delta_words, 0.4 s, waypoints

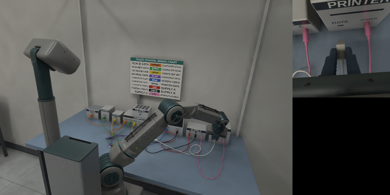R 465 621 999, 17 86 48, 94 1 -34, 16. Base. Camera 701, 1 33 94, 100 -3 0

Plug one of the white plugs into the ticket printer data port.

R right 8 down 29 away 19 ccw 1 close 16 B500500500
